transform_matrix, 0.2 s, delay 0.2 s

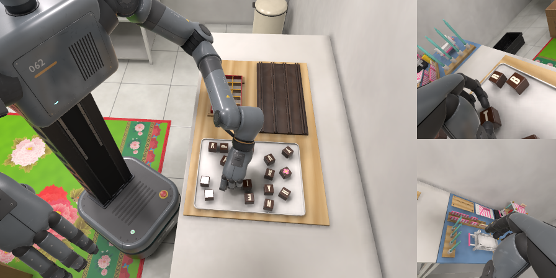R 461 -258 455, 1 -1 -100, 100 0 1, 96, tips 17 -13 122, 29 106 123, 6 107 125, -18 107 121. L 532 135 34, 0 1 -100, -28 96 1, 12, tips 17 -26 108, 25 -64 109, 6 -44 72, -13 -40 63. Camera 731 -229 890, -34 44 -83, 82 57 -3
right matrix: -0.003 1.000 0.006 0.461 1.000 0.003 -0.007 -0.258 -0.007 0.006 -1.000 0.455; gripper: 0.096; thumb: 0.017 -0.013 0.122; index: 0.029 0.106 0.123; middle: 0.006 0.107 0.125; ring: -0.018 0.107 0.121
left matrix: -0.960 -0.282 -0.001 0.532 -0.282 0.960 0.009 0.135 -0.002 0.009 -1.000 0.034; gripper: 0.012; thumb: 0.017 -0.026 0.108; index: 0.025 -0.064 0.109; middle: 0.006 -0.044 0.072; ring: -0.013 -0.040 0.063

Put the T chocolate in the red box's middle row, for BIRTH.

right matrix: 0.002 1.000 0.006 0.461 1.000 -0.002 -0.004 -0.259 -0.004 0.006 -1.000 0.455
left matrix: -0.946 -0.323 0.000 0.529 -0.323 0.946 0.007 0.141 -0.003 0.007 -1.000 0.066; gripper: 0.000; thumb: 0.018 -0.029 0.107; index: 0.025 -0.058 0.108; middle: 0.006 -0.044 0.068; ring: -0.013 -0.041 0.060
